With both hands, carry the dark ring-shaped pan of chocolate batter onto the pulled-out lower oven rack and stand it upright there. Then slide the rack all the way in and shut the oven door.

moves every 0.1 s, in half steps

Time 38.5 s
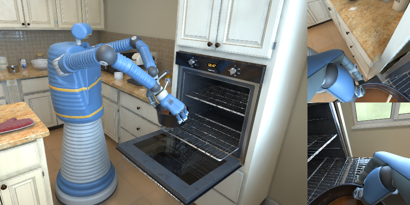C521 R562667607540580545561513422000t528562697i538586699m508584698r478582694e434551550 L528668659549585481545456422000t529438697i542416699m507414698r478422692e462551730

R619520470497510495500e568558571 L636522485493510490500
R611516480497510495500 L628518495
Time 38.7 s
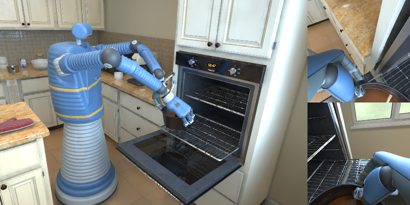C521 R573670604541580543560513421000t528562697i538586699m508584698r478582694e439555555 L540671657549585479543456422000t529438697i542416699m507414698r479421692e463559726

R600510492498508494500 L615512504495506489500r500502499
R585504499 L596506511495506489500
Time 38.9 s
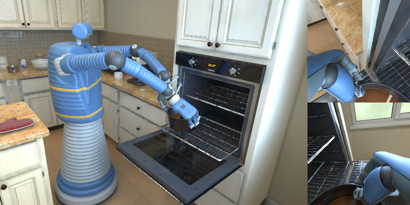C521 R582672603542580543558513420000t528562697i538586699m508584699r478582694e444559561 L550673657549585478542456421000t529438697i542416699m507414698r479421692e463567721

R567500504499506496500 L576500515
R548494504 L555496514
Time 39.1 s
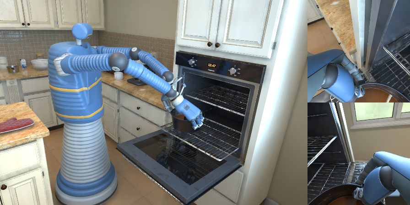C521 R588674604542580543557513419000t528562697i538586699m508584699r478582694e447562566 L557675657549584477541455421000t529438697i542416699m507414698r479421692e462572718

R525490505 L529492512496502491500
hold
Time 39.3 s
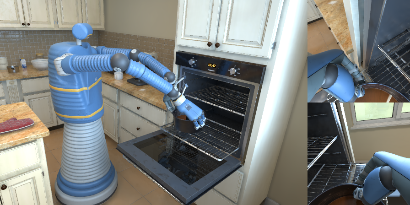C521 R591674604543580542557512419000t528562697i538586699m508584699r478582694e449564569 L559675658549584477541455421000t529438697i542416699m507414698r479421692e461576716

L498484508
hold
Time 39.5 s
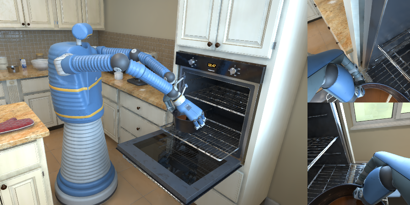C521 R591674604544580542557512418000t528562697i538586699m508584699r478582694e449564569 L559675657550583477540454421000t529439697i542416699m507414698r479421691e462575716

hold
R501498509499500498500 L504496517
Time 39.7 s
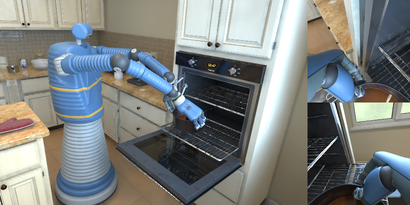C521 R591673604544580542557511418000t528562697i538586699m508584699r478582694e449564569 L559675657550583477540454421000t529439697i542416699m507414698r479421691e462575716

R507510514 L508508523
R509522521 L511518528
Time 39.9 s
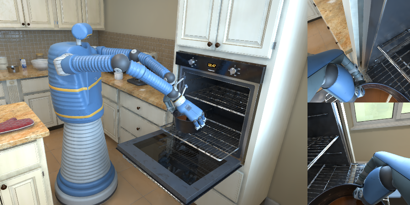C521 R592676605544580541557511419000t528562697i538586699m508584699r478582694e450565570 L560677659550583477540454421000t529439697i542416699m507414698r479421691e462576716

R509528521 L511524528
R505528516 L506526524
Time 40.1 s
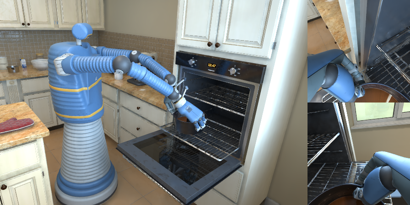C521 R593679607544580541557511419000t528562697i538586699m508584699r478582694e451568573 L562681660550583477540454421000t529439697i542416699m507414698r479421691e462579717

R502528511 L503524519
R499520506 L500516514
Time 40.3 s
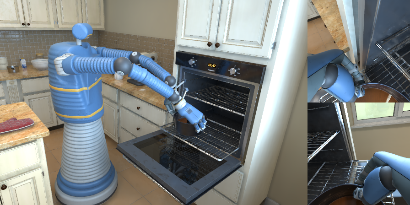C521 R594682608544580541557511419000t528562697i538586699m508584698r478582694e452570574 L562684661550583477540454421000t529439697i542416699m507414698r479422691e462581717

R495514503 L496510512
R494506502 L495506510
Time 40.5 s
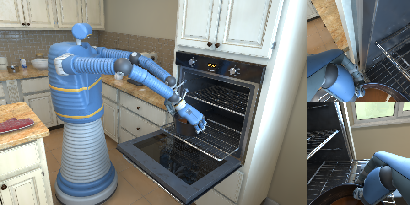C521 R594683608544580541557511418000t528562697i538586699m508584698r478582694e453572575 L562684661550583477540454421000t529439697i542416698m507415697r479422691e462582716

hold
hold
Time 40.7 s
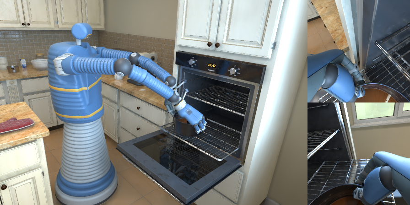C521 R594684608544580541557511418000t528562697i538586699m508584698r478582694e453572575 L562684661550584477540454421000t529439697i542416698m507415697r479422691e462583716

R495504503t503536485i498479491m500492497 L497508509t502464485i494519492m501508497r500500501
R495500503t501512496i499493497m500497499 L497504509t500487496i497506498m500503499r500500501
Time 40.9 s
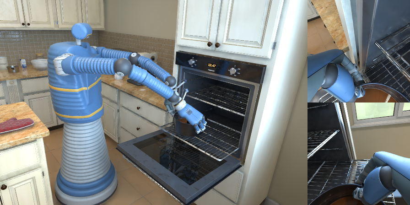C521 R594684608544580541557511418000t528562697i537586699m508584698r478582694e453572576 L563684661550583477540454421000t529440698i541416699m507415697r479422692e462583715

R495496503t500499500i500501500m500501500r500501500 L497500509t500501500i501499500m500499500r500499500
R493492504t500498500i501502500m500502500r500503500 L494494509t501502500i502498500m500498500r500498499
